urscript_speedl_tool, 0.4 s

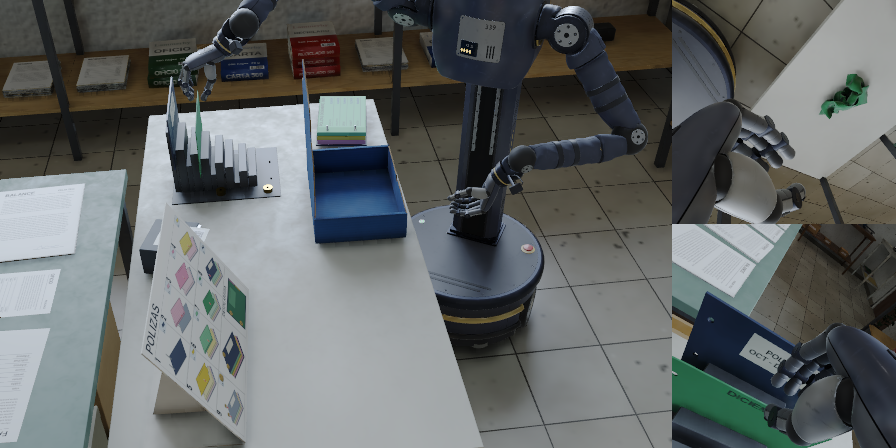R -372 997 1798, -16 98 -11, -98 -17 -9, 16, tips 15 31 124, 21 62 126, 4 62 126, -12 63 122, -27 65 109. L 301 1310 1736, -97 21 9, -21 -98 2, 24, tips 15 -28 124, 21 -66 125, 4 -66 125, -12 -67 122, -28 -69 109. Base. Camera 2046, -1 62 78, 100 2 0

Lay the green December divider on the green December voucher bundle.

speedl(in_tool([0.001, 0.005, 0.016, -0.02, 0.00, 0.00]), a=5) # right
rq_move(212) # right
set_thumb([0.000, 0.000, 0.000]) # right
set_index([0.000, 0.000, 0.000]) # right
set_middle([0.000, 0.000, 0.000]) # right
set_ring([0.000, 0.000, 0.000]) # right
set_little([0.000, 0.000, 0.000]) # right
speedl(in_tool([0.000, 0.000, 0.000, 0.00, 0.00, 0.00]), a=5) # left
rq_move(191) # left
set_thumb([0.000, 0.000, 0.000]) # left
set_index([0.000, 0.000, 0.000]) # left
set_middle([0.000, 0.000, 0.000]) # left
set_ring([0.000, 0.000, 0.000]) # left
set_little([0.000, 0.000, 0.000]) # left
set_base([0.000, 0.000, 0.000])
